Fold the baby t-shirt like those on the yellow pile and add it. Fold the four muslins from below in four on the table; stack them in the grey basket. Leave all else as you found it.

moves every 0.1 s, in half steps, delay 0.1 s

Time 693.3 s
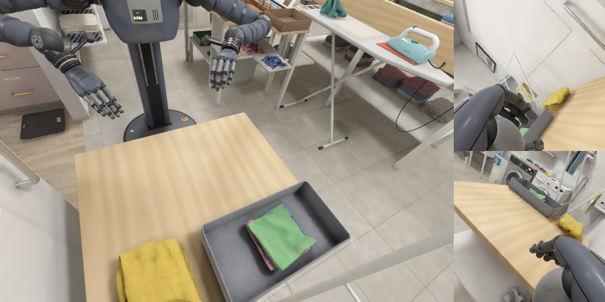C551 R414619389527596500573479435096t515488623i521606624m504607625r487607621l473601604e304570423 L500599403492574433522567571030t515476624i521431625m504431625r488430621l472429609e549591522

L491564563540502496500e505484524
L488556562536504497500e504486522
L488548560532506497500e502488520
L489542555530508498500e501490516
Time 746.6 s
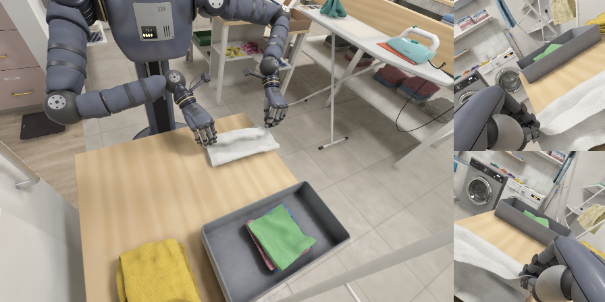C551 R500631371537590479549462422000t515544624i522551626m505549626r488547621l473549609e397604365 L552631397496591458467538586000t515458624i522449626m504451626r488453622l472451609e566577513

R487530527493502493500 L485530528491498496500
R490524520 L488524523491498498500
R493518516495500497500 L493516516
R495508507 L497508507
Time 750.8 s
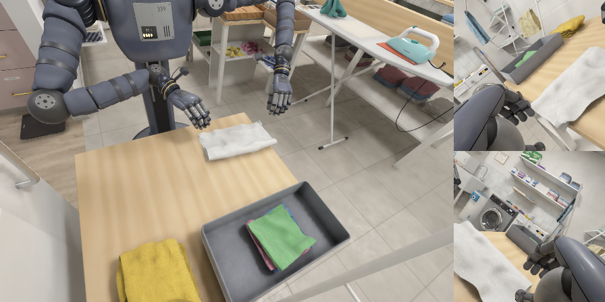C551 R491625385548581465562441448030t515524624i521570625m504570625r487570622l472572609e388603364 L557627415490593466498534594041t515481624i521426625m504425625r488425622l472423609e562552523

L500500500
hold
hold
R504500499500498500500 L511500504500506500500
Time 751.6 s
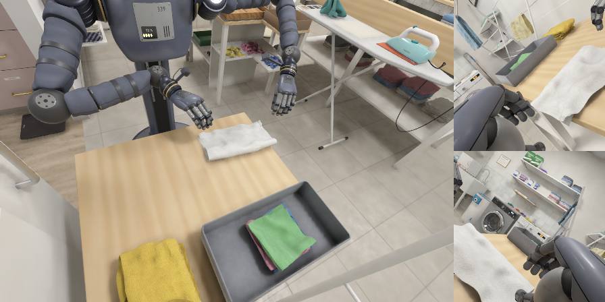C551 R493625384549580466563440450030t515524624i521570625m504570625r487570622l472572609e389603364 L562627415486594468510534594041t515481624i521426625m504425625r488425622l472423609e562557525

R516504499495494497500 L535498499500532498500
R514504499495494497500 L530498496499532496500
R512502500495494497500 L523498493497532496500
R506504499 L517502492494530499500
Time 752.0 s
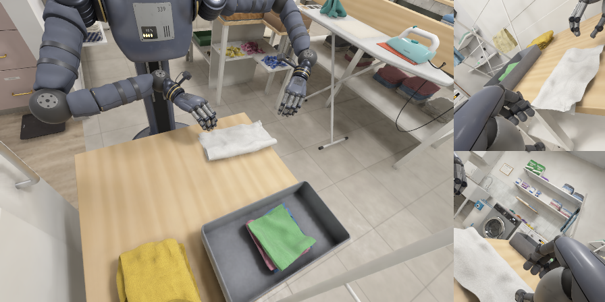C551 R497626384552577464563437456030t515524624i521570625m504570625r487570622l472572609e390602364 L569627415481594471533534588041t515481624i521426625m504425625r488425622l472423609e564563520

R502504500498496498500 L512504489488524500500
R500504500 L508508488480520502500
R500506500 L504512489474516503500
R500508500 L503516487473514506500
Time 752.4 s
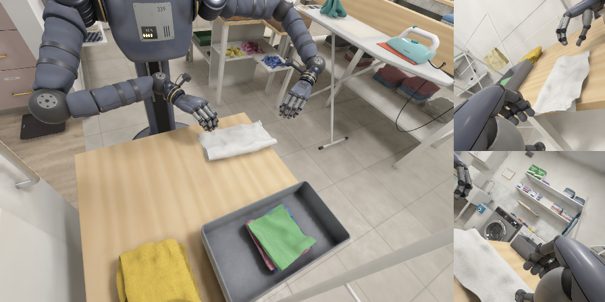C551 R497627384554576465564435458030t515524624i521570625m504570625r487570622l472572609e389602364 L571628412474590464547544576041t515481624i521426625m504425625r488425622l472423609e566569514

R500506500 L503522485473514506500e506526470
R500506500 L501526484473514506500e505530466
R500508500 L498526482470514504500e503538465
R498510500 L494530483472516504500e500550459
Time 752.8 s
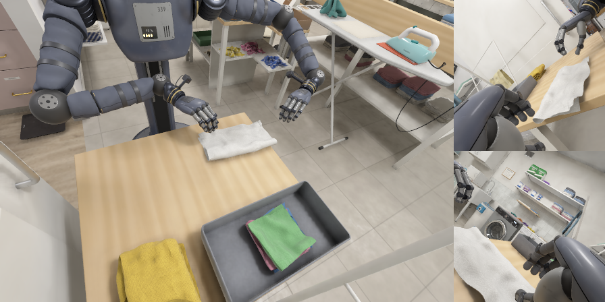C551 R497629384554576465564436458030t515524624i521570625m504570625r487570622l472572609e389603364 L571632409466579449552561560041t515481624i521426625m504425625r488425622l472423609e568575508

R498510500 L492528483472516504500
R500512500 L489530486473514506500
R500512500 L487530486473514506500
R500514500 L485528485475514505500
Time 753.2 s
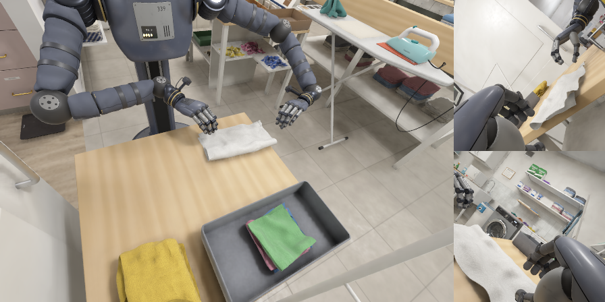C551 R497631384554576465564436458030t515524624i521570625m504570625r487570622l472572609e389604365 L569638405457566438555573540041t515481624i521426625m504425625r488425622l472423609e567586500

R500514500 L479526486478512502500
R498518500 L463522481486506501500
R498520500e500504502 L448520474
R498520500 L441512471
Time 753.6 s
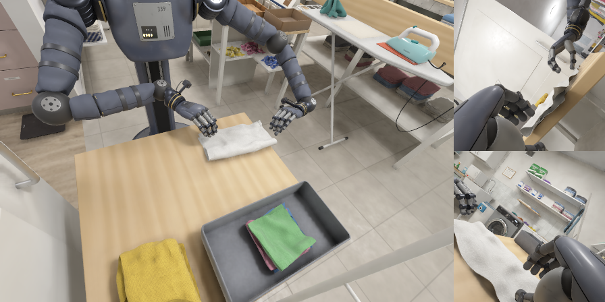C551 R497635384554577465564436458030t515524624i521570625m504570625r487570622l472572609e388606366 L563643401452556433556579525041t515481624i521426625m504425625r488425622l472423609e565595492

R500514500 L441506471
R500510500 L452500477
R500506500 L464498485
L482498491
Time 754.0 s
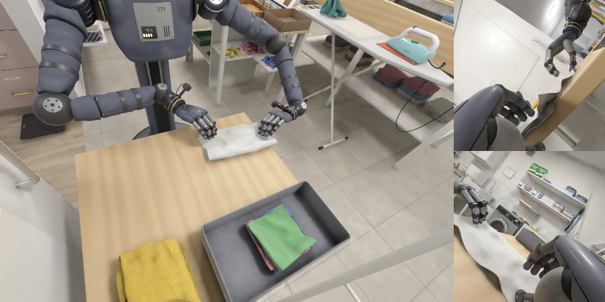C551 R497637384554576465564436458030t515524624i521570625m504570625r487570622l472572609e388607366 L551644395452556433556579526041t515481624i521426625m504425625r488425622l472423609e564596493

L493500497
hold
hold
L502498502t500497500i500502500m500503500r500503500l500504500
L504494501t500495500i500504500m500505500r500505500l500506500
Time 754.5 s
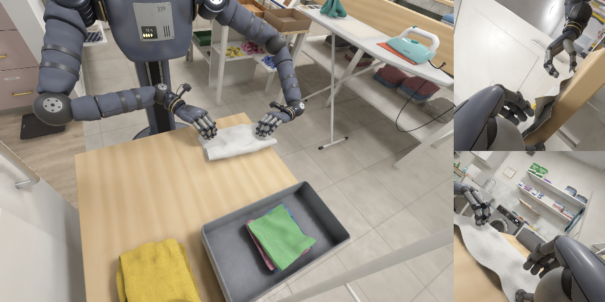C551 R497638384554576465564436458030t515525624i521570625m504570625r487570622l472572609e388607367 L550644395452556433556579526041t515481624i521426625m504425625r488425622l472424609e564596493

Rt500499501 L504492501t500495500i500504500m500505500r500505500l500506500
L502492502t499495500i500504500m500505500r500505500l500505500
L502494502t499496500i500504500m500505500r500505500l500505500
L504494501t500496500i500504500m500505500r500505500l500505500
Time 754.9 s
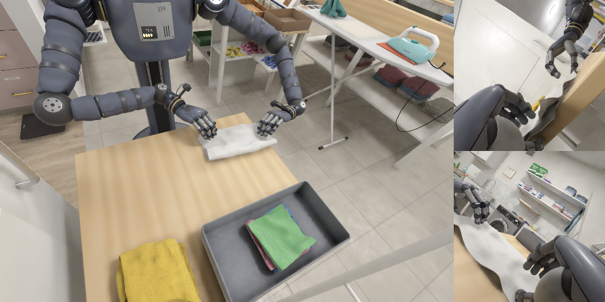C551 R497637384554576465564436458030t515525625i521570625m504570625r487570622l472572609e388607367 L551643395452556433556579526029t515475624i521431625m504432625r488432622l472431609e564596493

Rt499499500 L504494501t500495500i500504500m500505500r500505500l500505500
L504494501t500495500i500504500m500505500r500505500l500505500
L502496502t500495500i500504500m500506500r500505500l500505500
Rt500498500 L502496502t500495500i500505500m500506500r500505500l500505500
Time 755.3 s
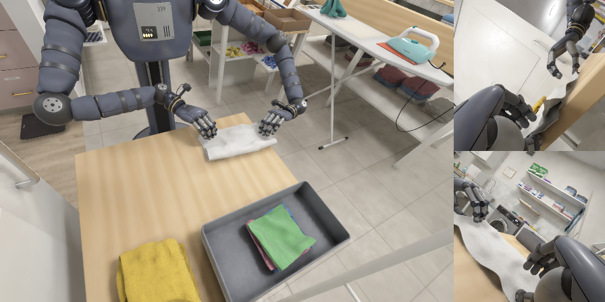C551 R497638384554576465564436458030t515525625i521570625m504570625r487570622l472572609e388607367 L551641395452556433556579526017t515469625i521436625m504438626r488438622l472438609e564595494

L504496501t500495500i500505500m500506500r500505500l501505500
L504496501t500495500i500505500m500506500r500505500l501505500
L505500503t500495500i500505500m500506500r500505500l500505500
Lt500495500i500505500m500506500r500505500l500505500
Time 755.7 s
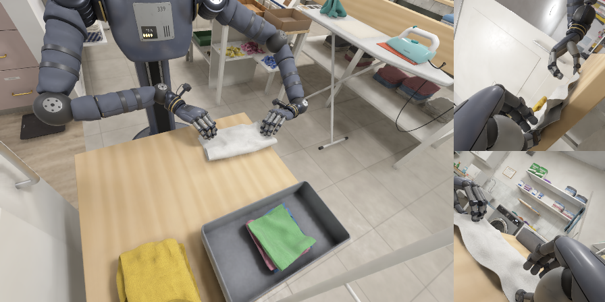C551 R497638384554576465564436458030t515525624i521570625m504570625r487570622l472572609e388607367 L552641396452556433556579526005t515463625i521442625m504446626r488444622l473444609e565595494

Lt500495500i500505500m500506500r500505500l500505500
L500500500t500493500i500506500m500505499r500505500l500505500
Lt500492499i500507499r500505500
Rt500498500 Lt500496499i500509498
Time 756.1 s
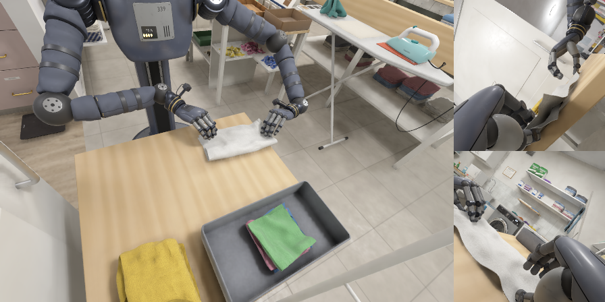C551 R497638384554576465564436458030t515525624i521570625m504570625r487570622l472572609e388607367 L553641396452556433556579526000t515462626i521445627m503450627r487451622l472450609e565595494

Lt501480492i499512495m501508496
Lt504464483i498520491m502512493
Lt506453473i497525487m502515491
hold
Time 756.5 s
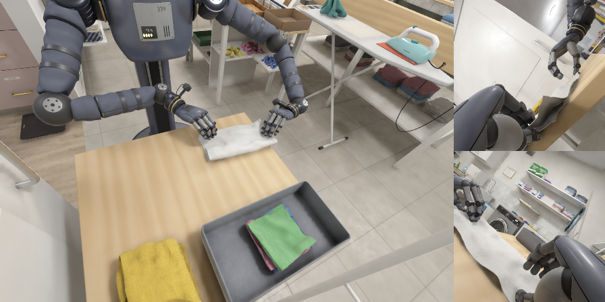C551 R497638384554576465564436458030t515524624i521570625m504570625r487570622l472572609e388607367 L553641396452556433556579526000t515462626i521447626m504450627r487453622l472451609e565595494

hold
hold
hold
L498492498503502495500
L495484497506502489500
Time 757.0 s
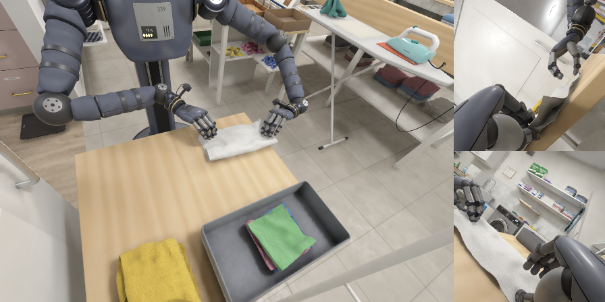C551 R497638384554576465564436458030t515524624i521570625m504570625r487570622l472572609e388607367 L553641396452557433556578526000t515461626i521447626m505450627r488453622l472451609e565595494

L489472496507502482500
Rt500498500 L485466495510502478500
L482460493512502477500
L480460492511502475500t506455474
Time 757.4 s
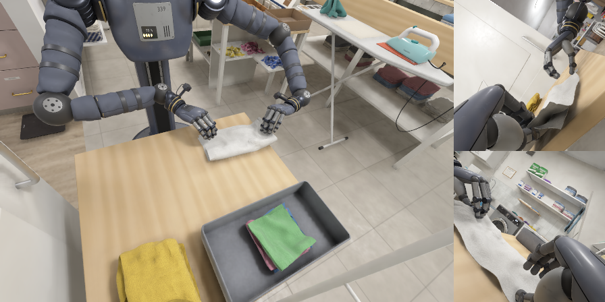C551 R497638384554576465564436458030t515524624i521570625m504570625r487570622l472572609e388607367 L550635395460567438567568530000t515461625i521447626m505450627r488453622l472451609e567588497

L476460491511502475500
L473460489509500476500
L471462488509500476500
Rt500498501 L469466488511500475500
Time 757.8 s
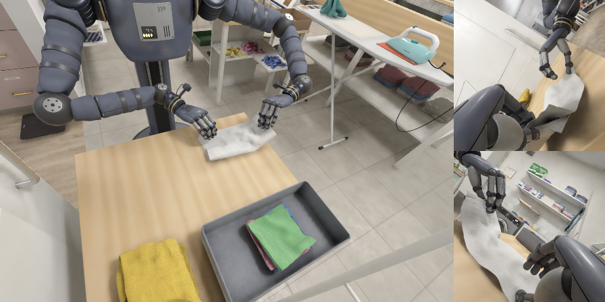C551 R497638384554576465564436458030t515524624i521570625m504570625r487570622l472572609e388607367 L546627393473578444578552534000t515460625i521446626m505449627r488453622l472451609e568580500

L469470488511500475500
L469474488509500476500
L467476488509500476500
L465480487512500477500
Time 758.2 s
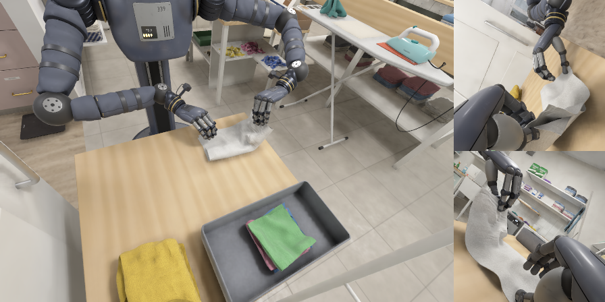C551 R497637384554576465564436458030t515524625i521570625m504570625r487570622l472572609e388607367 L540622391488586450586534537000t515460625i521446627m505449627r488453622l472451609e569575499

L462484485512500477500
L462490485511500475500
L460494484509500476500e504484458
L458498482510500478500e502486451
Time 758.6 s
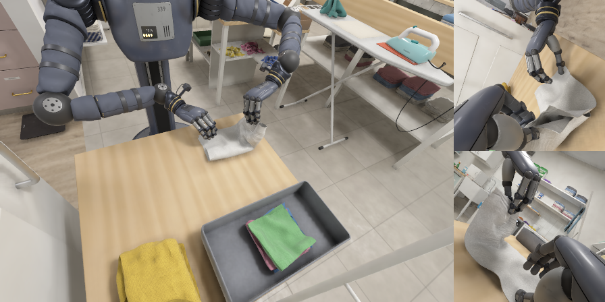C551 R497637384554576465564436458030t515524625i521570625m504570625r487570622l472572609e388607367 L532619388504590457591515539000t515460625i521446627m505449627r488453622l472451609e571572493

L464500485509500482500e501490455
R498500500t500498500 L473502489505500487500e501490467
R490492502 L476502491504500489500e500494469
R480484502 L473504489506500489500
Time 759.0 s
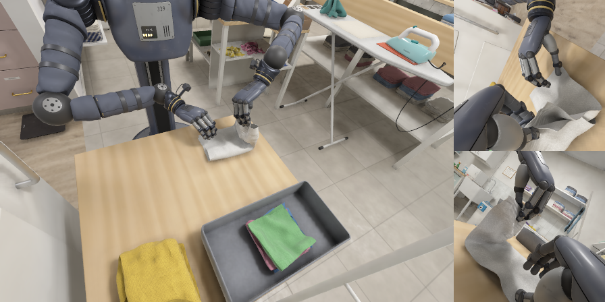C551 R497637384554577465564436458030t515525625i521570625m504570625r487570622l472572609e388607367 L526619385515591462592501540000t515460625i521445627m505448627r488453622l472451609e571569484

R465476501500500500500t500499500 L465510487507500484500
R453474499500498502500t500501500 L458514484508500480500
R444476495503496504500e444466487 L455516481508500480500
R441480490503494505500 L458520482509500482500
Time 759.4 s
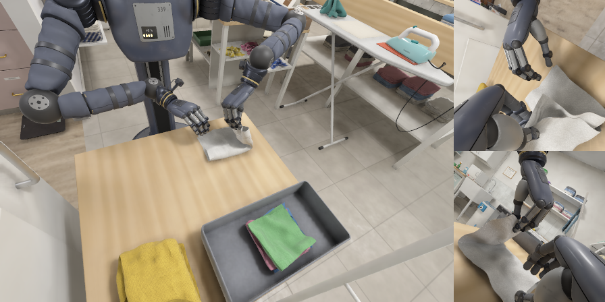C551 R489632384553577465565436458031t515523625i521570625m504570625r487570622l472572609e382605365 L519621382527591467591488540000t515459625i521445627m505448628r488453622l472451609e570569474

R442484485504494507500t500501500 L460524484507500482500
R444486485506492507500 L462526485507500482500
R443486483506492509500e428448498 L462528485507500482500
R441488482506492509500e427442503 L462528485507500482500
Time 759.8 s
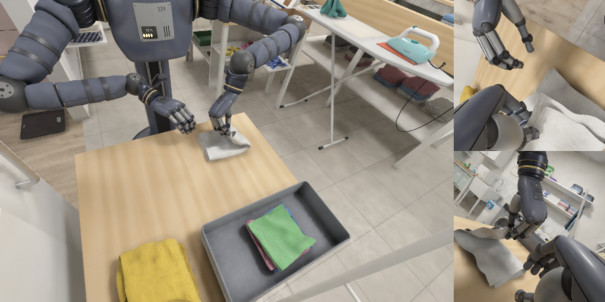C551 R476629381551581471570441460030t515524625i521570625m504570625r487570622l472572609e367596364 L511626378538588472588474539000t515459625i521445627m505448628r488453622l472451609e567569460

R443488479506494509500 L464528485507500484500
R446488476504496507500 L465526487506500489500
R448488474 L467528488504500491500
R448488474 L471526488503500493500
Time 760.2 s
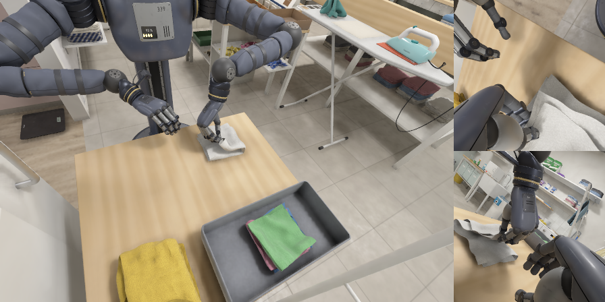C551 R464627376547585475575447461030t515524625i521570625m504570625r487570622l472572609e351585366 L503632375547585476585463537000t515459625i521445627m505448628r488453622l472451609e561571447

R457490480 L478522490503500495500
R473494487 L484516493501500496500
R489498494 L491508498
Le497494495
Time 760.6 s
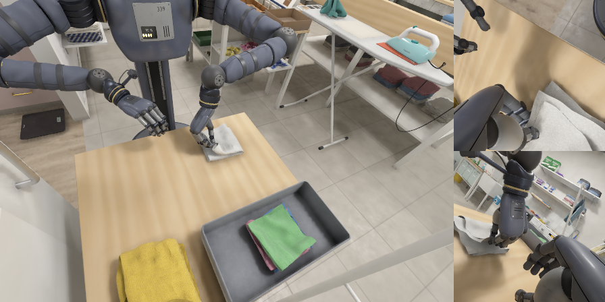C551 R456625373547585475575447461030t515524625i521570625m504570625r487570622l472572609e340579371 L499637373551583478583459537000t515459625i521445627m505448628r487453622l472451609e556574440

R500500500
L500500500
hold
Lt506459477i498525488m500515491r500499500l500499500
R500500498 L498498498499500504500t503477488i499512494m499504495r499492501l498492501
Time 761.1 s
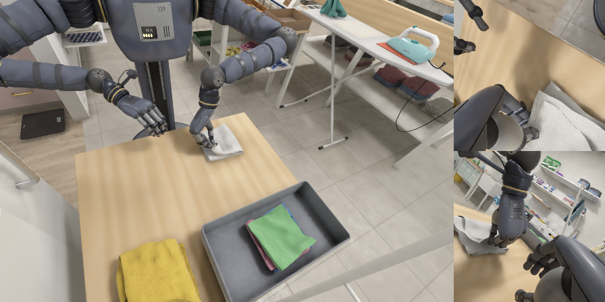C551 R456625373547585475575447461030t515524625i521570625m504570625r487570622l472572609e339579372 L499637373551583478583459537000t515459625i521445627m505448628r488453622l472451609e556573439

R497498496 L495498497497500507500t501505498i500493498m499491497r499484501l499482501
L493498497497500507500t500519500i500484500m499483498r499475501l501477500
R497498496 L491500498497502507500t501522500i500483499m500483498r501483500l503488499
R497498496 L491500498497500507500t500516501i500489500m500489500r501491499l501492499
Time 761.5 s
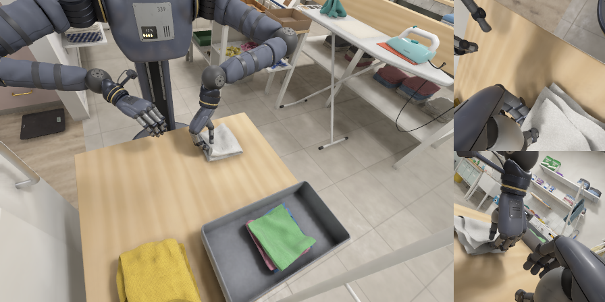C551 R456625372547585475575447461030t515524625i521570625m504570625r487570622l472572609e338579372 L498637373548585476585463537010t515463624i521438625m504439625r486437623l471434610e556574440

R497498496 L493500497497500507500t500505500i500497499m500497500
R497498496 L493500497497500505500
R497498496 L493500497497500505500i500501500
R495498497 L493498495497500507500
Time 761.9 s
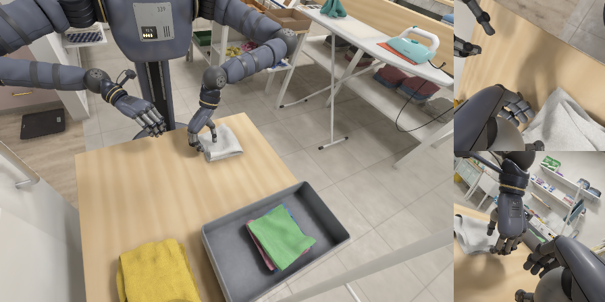C551 R455625371547585475575447461030t515524625i521570625m504570625r487570622l472572609e337578373 L496637372544586475587467538036t515478624i521428625m504428625r487428622l472427609e557575441

L493498495497500507500
R498498498 L493498497497500507500
R497498496 L493500497497500507500
R497498496 L493500497497500507500
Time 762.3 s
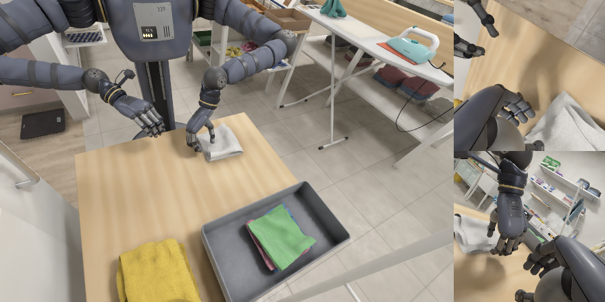C551 R454624371547585475575447461030t515524625i521570625m504570625r487570622l472572609e337577373 L494636371540588473588472539035t515478624i521429625m504429625r487428622l472427609e557576442

R497498496 L493494497499500506500
L491482496502500510500
L495468497505498513500
L506456501506496519500
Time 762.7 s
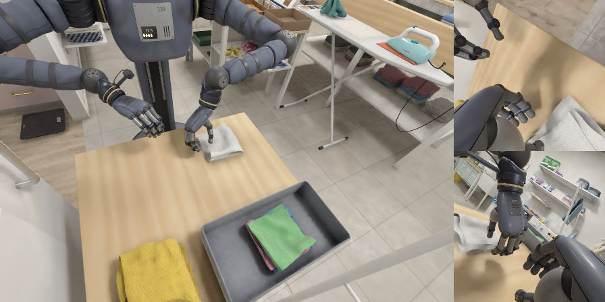C551 R454624370547585475575447461030t515524625i521570625m504570625r487570622l472572609e336577374 L492635370535590472589477539035t515478624i521429625m504429625r487428622l472427609e557576442

L522452508504494522500e523480534
L542456518504492522500
L554464526504494520500
L559478527501496516500
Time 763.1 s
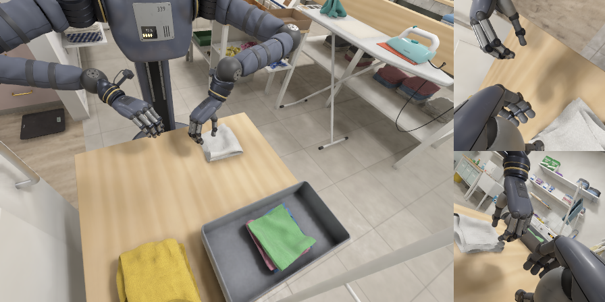C551 R454624370547585475575447461030t515524625i521570625m504570625r487570622l472572609e336577374 L496626372522595477590489542035t515478624i521429625m504429625r487428622l472427609e562573449

L556488525501498514500
L558492525500498512500
L560494524500498512500
L563496526500498512500
